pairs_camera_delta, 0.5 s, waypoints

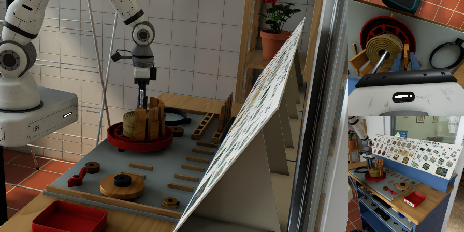R -105 -47 1527, -4 94 33, -2 -33 94, 22. Base. Camera 604, 6 -94 -33

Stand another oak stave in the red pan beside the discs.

position x=+2 y=-28 z=-10 | base forward=+0 left=+0 turn_left=+0.0
